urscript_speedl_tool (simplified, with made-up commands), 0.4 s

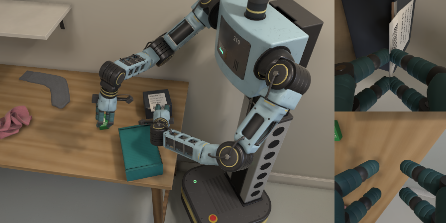R -244 849 797, -28 96 -6, 23 0 -97, 22, tips 19 -19 131, 19 19 131, -19 19 131, -19 -19 131. L -20 948 950, 7 36 93, -6 -93 37, 0, tips 18 6 130, 19 -6 131, -19 -5 130, -19 3 130. Base. Camera 1031, 0 71 71, 100 0 0

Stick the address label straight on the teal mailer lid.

right: speedl(in_tool([0.000, -0.001, 0.000, 0.00, 0.00, 0.00]), a=5)
right: rq_move(205)
right: set_thumb([0.000, 0.000, 0.000])
right: set_index([0.000, 0.000, 0.000])
right: set_middle([0.000, 0.000, 0.000])
right: set_ring([0.000, 0.000, 0.000])
left: speedl(in_tool([-0.010, 0.072, -0.059, -0.20, -0.01, 0.05]), a=5)
left: rq_move(255)
left: set_thumb([0.000, 0.000, 0.000])
left: set_index([0.000, 0.000, 0.000])
left: set_middle([0.000, 0.000, 0.000])
left: set_ring([0.000, 0.000, 0.000])
set_base([0.000, 0.000, 0.000])
